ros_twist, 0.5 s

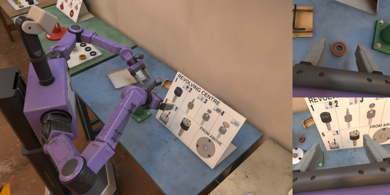R 529 -183 1102, 68 35 -64, 46 -89 0, 94. L 549 212 880, 43 -63 -64, -83 -56 0, 68. Base. Camera 282 -899 1883, 17 68 -71, 97 -25 -1

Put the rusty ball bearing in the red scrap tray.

right_twist: {linear: {x: 0.000, y: 0.000, z: 0.000}, angular: {x: 0.00, y: 0.00, z: 0.00}}
right_gripper: {position: 0.094}
left_twist: {linear: {x: 0.025, y: -0.039, z: -0.083}, angular: {x: 0.00, y: 0.00, z: 0.00}}
left_gripper: {position: 0.068}
cmd_vel: {linear: {x: 0.000, y: 0.000}, angular: {z: 0.000}}
